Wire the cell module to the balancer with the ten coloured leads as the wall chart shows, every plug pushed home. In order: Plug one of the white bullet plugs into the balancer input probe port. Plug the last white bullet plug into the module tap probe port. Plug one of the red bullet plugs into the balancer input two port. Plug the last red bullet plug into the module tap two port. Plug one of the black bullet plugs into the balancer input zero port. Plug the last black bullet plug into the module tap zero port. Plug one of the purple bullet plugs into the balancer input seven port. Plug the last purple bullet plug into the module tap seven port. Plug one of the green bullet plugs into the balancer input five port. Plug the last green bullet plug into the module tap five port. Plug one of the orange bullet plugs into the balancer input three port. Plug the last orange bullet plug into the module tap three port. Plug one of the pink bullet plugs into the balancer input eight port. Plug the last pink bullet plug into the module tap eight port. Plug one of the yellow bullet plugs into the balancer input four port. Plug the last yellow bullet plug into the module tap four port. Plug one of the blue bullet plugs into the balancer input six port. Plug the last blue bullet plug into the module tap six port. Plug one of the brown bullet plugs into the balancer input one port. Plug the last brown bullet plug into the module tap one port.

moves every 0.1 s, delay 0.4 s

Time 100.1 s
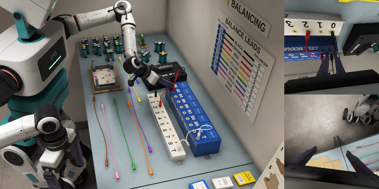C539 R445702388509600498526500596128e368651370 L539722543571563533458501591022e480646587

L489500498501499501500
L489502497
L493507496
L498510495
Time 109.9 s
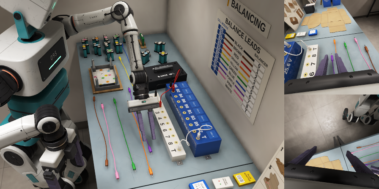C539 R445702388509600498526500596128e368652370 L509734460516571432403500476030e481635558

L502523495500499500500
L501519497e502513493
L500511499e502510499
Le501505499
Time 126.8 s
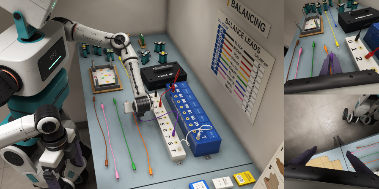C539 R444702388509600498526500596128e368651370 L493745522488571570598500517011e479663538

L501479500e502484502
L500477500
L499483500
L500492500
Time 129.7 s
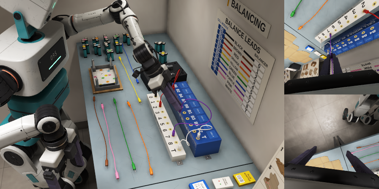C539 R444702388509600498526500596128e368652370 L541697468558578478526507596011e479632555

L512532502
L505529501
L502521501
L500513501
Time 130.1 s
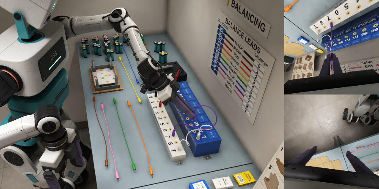C539 R445702388509600497526500596128e368652370 L553704464568571481519508598011e479638545

L500506500
L500502500
hold
hold
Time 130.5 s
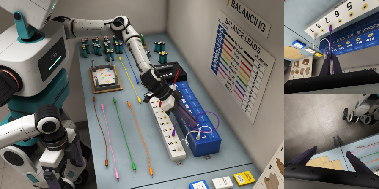C539 R445702388509600498526500596128e368652370 L556715465568571481519508598011e480646543

hold
L500502500
L500505500
L500507500
L500508500
L500507500
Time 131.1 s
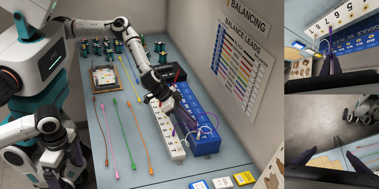C539 R445702388509600498526500596128e368652370 L556716465568571481519507598011e480647543

L500506500
hold
L500504500
hold
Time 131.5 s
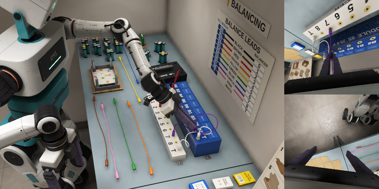C539 R444702388509600498526500596128e368652370 L556719465568571481519508598011e481648543

hold
L499509500
L499516500e500506496
L498523500e500509495
L498528500e500513496
Le500511496
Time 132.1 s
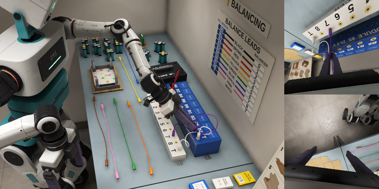C539 R444702388509600498526500596128e368652370 L556720465569570481519507598011e481649542

L498515500
L499506500
L499499500
L500497500
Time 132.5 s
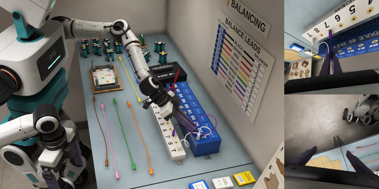C539 R444702388509600497526500596128e368651370 L556722465571568481519507598012e480650542

L500497499
hold
hold
L500497499499500499513
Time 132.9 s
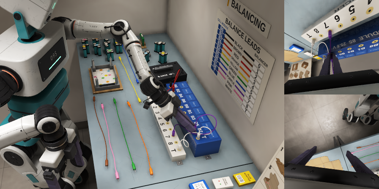C539 R445702388509600498526500596128e368652370 L556723465569570482519507598011e480650542

hold
hold
hold
hold
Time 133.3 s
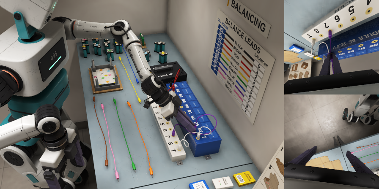C539 R445702388509600498526500596128e368652370 L556723465568571482519507598011e480650542

hold
L499501501
L495497502
L491490503
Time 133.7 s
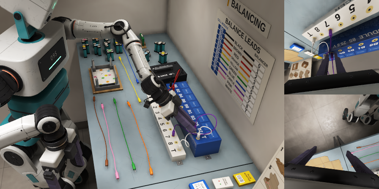C539 R445702388509600498526500596128e368652370 L556721465569570482519507598024e480649542

L485480504
L481471505e498474514
L480465505e497472512
L479464507501500502500e496473515
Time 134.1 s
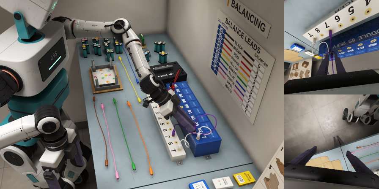C539 R445702388509600498526500596128e368652370 L554720465568570481519507598024e481648543

L477470510501503505500e496476521
L473480516502506509500e497481529
L467495526504511515500e499489538
L462507534506516521503
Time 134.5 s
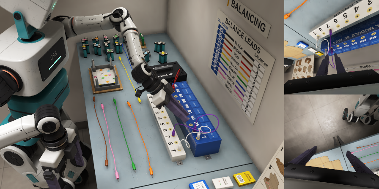C539 R445702388509600498526500596128e368652370 L546707467568570481519508598024e480638548

L458515539509518524500
L456518540511519525500
L455519539513520525500
L454518540515521524500e501508509
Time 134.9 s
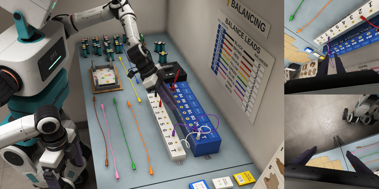C539 R444702388509600498526500596128e368651370 L533701477553582477530507595024e479630561

L454518540517521522500e501505501
L455518541519520520500e503506494
L455519541521520519500e505509488
L455519541522521518503e505508485
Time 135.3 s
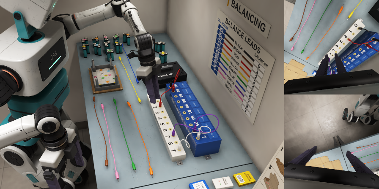C539 R445702388509600498526500596128e368652370 L514708495514598484554506584027e480634576

L455519541523521516500e505508481
L456518540524521514500e504508479
L456518539524520512500e504511476
L459519537523519510500e504514474
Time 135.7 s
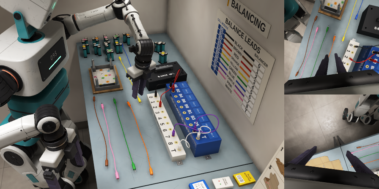C539 R445702388509600498526500596128e368652370 L494715513485598513577503564027e480636575

L469521529519515507500
L478523520513510504500
L488521510507506502500
L496515503
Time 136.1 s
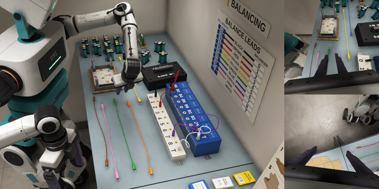C539 R445702388509600498526500596128e368652370 L475723531478582553593500538030e482640566

L500508500
hold
L500500500
hold
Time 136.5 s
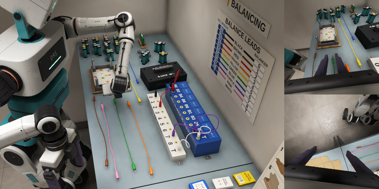C539 R445702388509600498526500596128e368652370 L467732539483570569597500524030e483647558

hold
L500507500
L500515500
L500521500
L500524501
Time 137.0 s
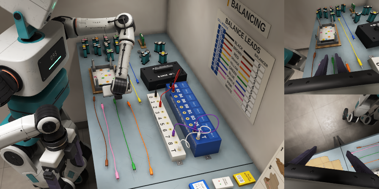C539 R445702388509600498526500596128e368652370 L467734539483571569597500524030e483649557

L500518501
L501510500e500504497
Re499497501 Le500499497
hold
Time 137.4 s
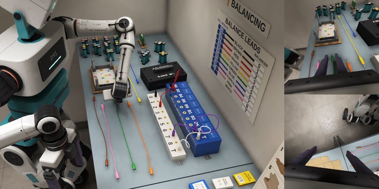C539 R445702388509600498526500596128e368652370 L467741539483571569597500525030e484653556

L499500500
L500500500500500500470
L500500500
hold
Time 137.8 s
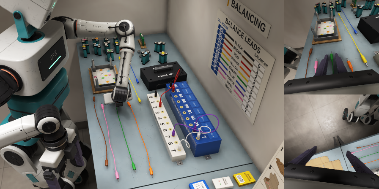C539 R445702388509600498526500596128e368651370 L467745539483571569597500525030e484655555

hold
hold
hold
L500499500
L500490500
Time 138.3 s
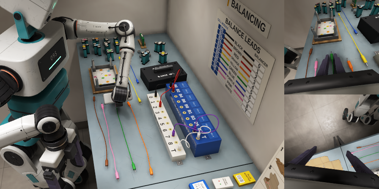C539 R445702388509600498526500596128e368651371 L467745539483571569597500524011e484655555

L500481500
L500478500
L500479500
L500487500
hold
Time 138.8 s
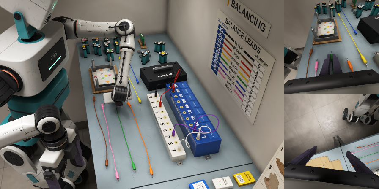C539 R445702388509600498526500596128e368651371 L467743539483571569597500524011e484654555

hold
hold
hold
L504498496497496499500
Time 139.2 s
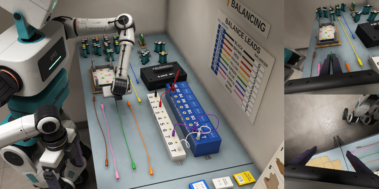C539 R445702388509600498526500596128e368651371 L467735539483571568597500524011e483649557

L510496491493490498500
L519493485487483495500
L525491478483477492500e498487530
Re501503500 L528489475482473489500e496485532
L530488473482472487500e494486532
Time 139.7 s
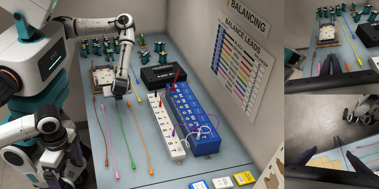C539 R445702388509600498526500596128e368651371 L468735538482572567596500527011e483649558

L531488473483472485500
L531488473485471483500
L531488473487471481500
L531488473489472480500
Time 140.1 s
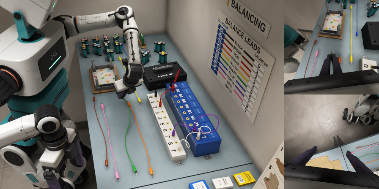C539 R445702388509600498526500597128e368651370 L478731529473587540582500557011e483644570

L531488473491472479500e495483500
L530488472493472478500
L530488473496472477500
L531488473498473477500
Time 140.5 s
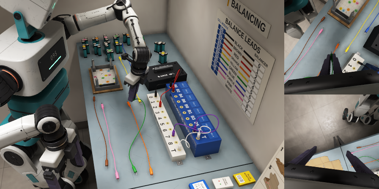C539 R445702388509600498526500596128e368652370 L491725517486599508549500587011e480639581

L531488473500477475500
L530489475503481473500
L529494478504487474500e495494444
L528502481504493477500e495503450
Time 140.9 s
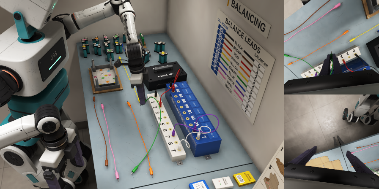C539 R445702388509600498526500596128e368652370 L505720504519598498509500600011e479632576

L525512488504497482500e497511462
L522520494503499487500
L517525499501500493500
L513527502e509528500
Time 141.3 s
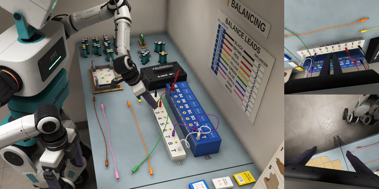C539 R445702388509600497526500596128e368652370 L518716493554584510480501598011e477627554

L508521502e508523504
L504512502e504512502
L501504501
hold
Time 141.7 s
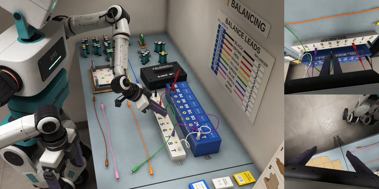C539 R445702388509600498526500596128e368652370 L528723489569570515477501597011e477634541

hold
hold
hold
L500500500
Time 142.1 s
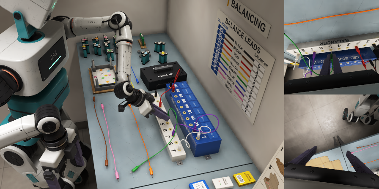C539 R445702388509600498526500596128e368651370 L530729490569570515477501597011e479640542

hold
hold
hold
L500502499
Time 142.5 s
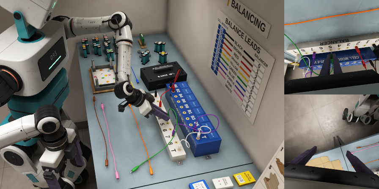C539 R445702388509600498526500596128e368651370 L530729490569570515477501597011e479640542

L500504499
L500507499
L500508499e502511499
L500507500e503512503
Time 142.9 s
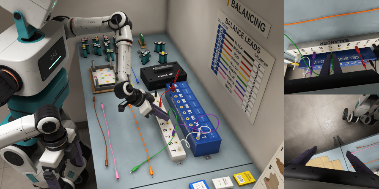C539 R445702388509600498526500596128e368651370 L530729490569570515477501597011e479640542

L500505500e503511503
L500504500
hold
hold
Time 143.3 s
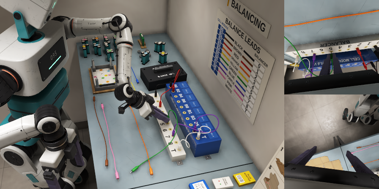C539 R444702388509600498526500596128e368651370 L530732489569570515477501597011e479643542

L500506500
L499511500
L499515499
L498518499
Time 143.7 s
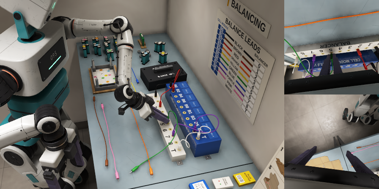C539 R444702388509600498526500596128e368651370 L530733489570570515477501597011e480646543

hold
L498513500
L499507500
L499502500
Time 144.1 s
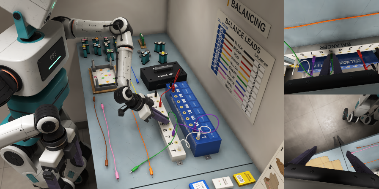C539 R444702388509600498526500596128e368651370 L530735489571569516477501597011e480648542

L500500500
hold
hold
hold
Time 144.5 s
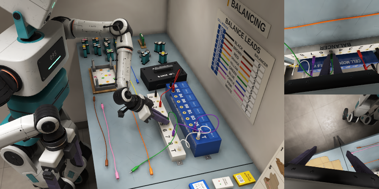C539 R444702388509600498526500596128e368652370 L530735489571568516477501597011e480648542

L500500500500500500514
hold
hold
hold
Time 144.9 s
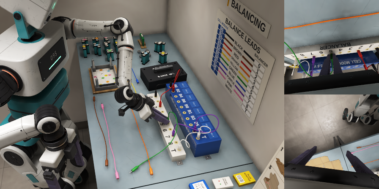C539 R445702388509600498526500596128e368652370 L530735489569570515477501597011e480647543

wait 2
R501500501501500500500 L499499499
R505499508504501498500 L496496499
R510498518508502496491 L492491498
R516495532514504493500 L486482497e497485499
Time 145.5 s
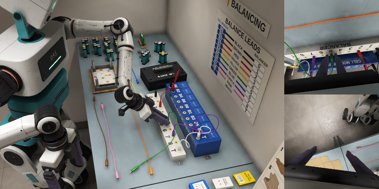C539 R445702388509600498526500596128e368652370 L530735489569570515477501597025e480647543

R523490545521506490481 L482475497e496480500
R528480556527509489500 L482470501500501502500e497477508
R532470562532511489491 L484470509499502504500
R534460561536513490500 L487475525499505508500
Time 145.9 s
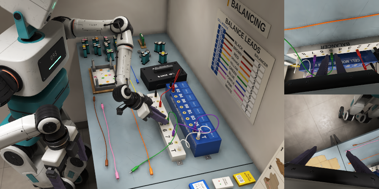C539 R448701394513599506528490595126e368651370 L528732489569570515477501597025e480646543

R535452555537515491491 L488480538499508512500
R537445547538516494500 L489483548498510515500e494482576
R539440538539517497491 L490486554498512517500e486487582
R543439525540519500500 L490487556499512518500e480497579
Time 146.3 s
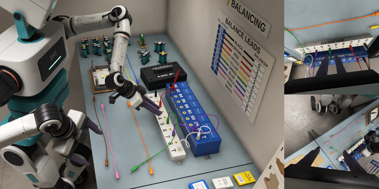C539 R461691418532585543536447577100e369652370 L520719491567573512481501598025e479636547

R546440514540520503490 L490487556500512519500e476505570
R549443501540520505500 L490487555502512519500e474508560
R551448491540521507491 L491487555502512518500e475511548
R552457480539522509500 L491488553503512517500e478509536
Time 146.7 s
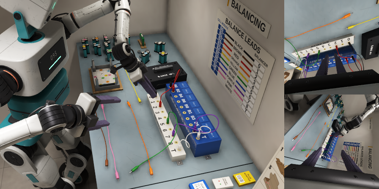C539 R478667437553548570545414525082e371651370 L515711513549587501497501600025e477628579

R553467471538522510491 L491490549504510515500
R553478463538523512500 L494492536503507511500
R551489458537523514491 L497495523502505508500
R548501455536524514500 L499498512
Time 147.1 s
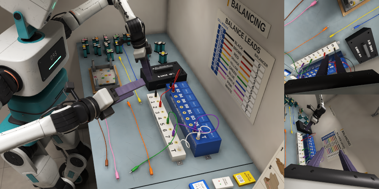C539 R500643436573510568550424458063e379650370 L511705537524597495515501599025e466631607

R545513452535525515490
R540526451534526517500e523480510 L500500501501500500500
R535537453533526518500e525481512
R528550456531527519500
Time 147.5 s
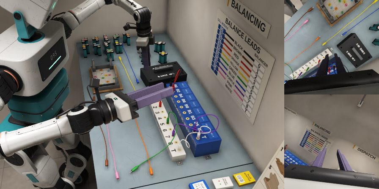C539 R522635419591495540537471412045e388647372 L509702551509600497526501597025e460634615

R520557460530528520500
R509564467529529521500
R500569473527530521500
R490574481525530522500e531504517
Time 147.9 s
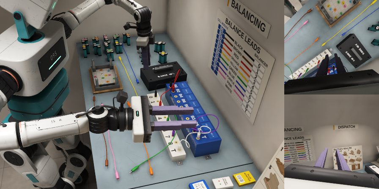C539 R539648399600508503501526404035e398639376 L509702552509600498526500597025e460634615

R480575491523531523500e532509518
R469573502520531524500e532507521
R461567511518531524500
R454560520515532525500
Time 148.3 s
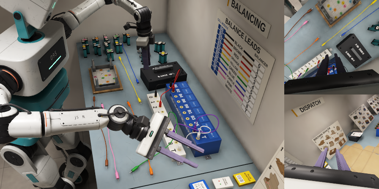C539 R542677385586543472450556434035e411633383 L509702552509600498526500597025e460634615

R449553529512531526500
R446544537509530525500e531513532
R445535543506530525500e528514535
R450525550502529522500e528518539
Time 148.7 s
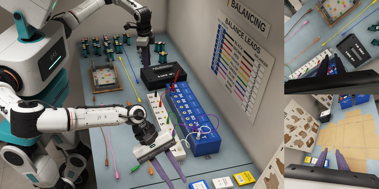C539 R527708387546579458411544485035e425637391 L509702552509600498526500597025e460634615

R458519555499527519500e526521543
R471515554496523513500e524521546
R483512548493519507500e519517546
R493510536494513502500e512512536
